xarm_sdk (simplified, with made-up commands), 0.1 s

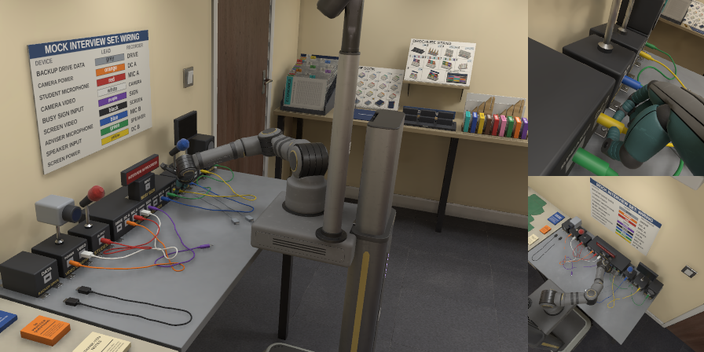R 606 -152 31, 45 0 -89, 0 -100 -1, 1, tips 13 29 89, 15 48 91, 6 38 52. Base. Camera -293 1427 806, 31 -88 -36, -94 -34 4
arm.set_servo_cartesian([606.1, -152.1, 31.4, -179.7, -26.7, -0.2])
arm.set_gripper_position(9)
arm.move_thumb(12.8, 29.3, 89.0)
arm.move_index(15.4, 47.7, 91.1)
arm.move_middle(5.5, 37.8, 52.3)
base.move(0.0, 0.0, 0.0)

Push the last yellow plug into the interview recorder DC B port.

arm.set_servo_cartesian([607.9, -150.4, 31.6, -179.6, -26.8, 0.2])
arm.set_gripper_position(0)
arm.move_thumb(17.9, 44.6, 81.2)
arm.move_index(18.5, 33.0, 81.8)
arm.move_middle(5.5, 37.8, 52.2)
base.move(0.1, 0.0, 0.0)
